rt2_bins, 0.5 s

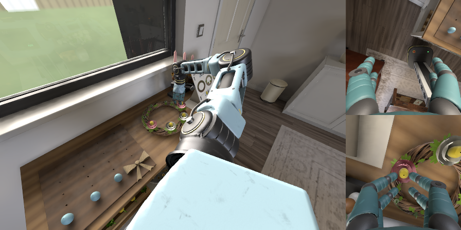R 288 -659 92, 0 0 -100, -7 100 0, 22, tips 18 -19 131, 19 19 131, -19 19 131, -19 -19 131. L 345 305 283, 0 0 -100, 0 -100 0, 112, tips 19 66 131, 19 -66 131, -19 -66 131, -19 66 131. Base. Head -67 45. Camera 84 -76 581, 27 -65 -71, -92 -39 0

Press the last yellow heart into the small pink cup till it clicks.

0 128 128 132 128 128 128 204 128 128 128 128 128 128 128 128 128 128 128 128 128 128 128 128 128 128 0 128 128 128 128 128 128 128 128 128 128 128 128 128 128 128 128 128
